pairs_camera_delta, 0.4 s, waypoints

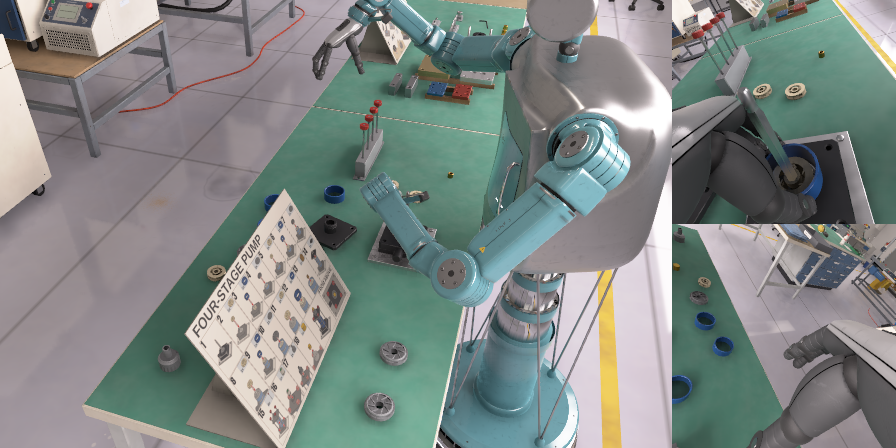R 12 -405 1613, 3 86 50, -95 18 -24, 96, tips 15 -12 123, 21 106 124, 4 106 125. L 170 3 1484, 37 71 60, 9 61 -79, 33, tips 15 -13 124, 15 -79 125, 6 -45 63. Base. Camera 1783, 0 -79 -62

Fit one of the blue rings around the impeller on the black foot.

L: position x=+0 y=+3 z=+2 rotation rx=+0.0 ry=-0.2 rz=+0.1 grip=-16 thumb thumb_x=+1 thumb_y=-17 thumb_z=-2 index index_x=+2 index_y=+16 index_z=-3 middle middle_x=+0 middle_y=+0 middle_z=+1 | base forward=+0 left=+0 turn_left=+0.0
